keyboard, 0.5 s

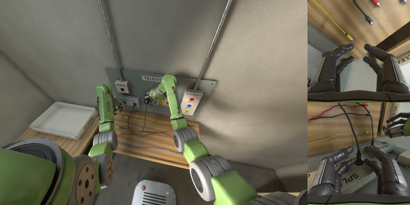R -36 561 501, -48 87 15, -85 -50 18, 24, tips 18 -20 147, 18 20 146, -18 21 147, -18 -20 146. L -301 675 507, 2 99 11, -85 8 -53, 24, tips 19 20 146, 18 -20 146, -18 -20 147, -18 20 147. Base. Head 9 48. Camera 827, 0 75 67, 100 0 0

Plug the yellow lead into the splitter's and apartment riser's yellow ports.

R> d59 r5 s45 i4 e3 l6 L> d5 f72 w26 k3 q35 l4
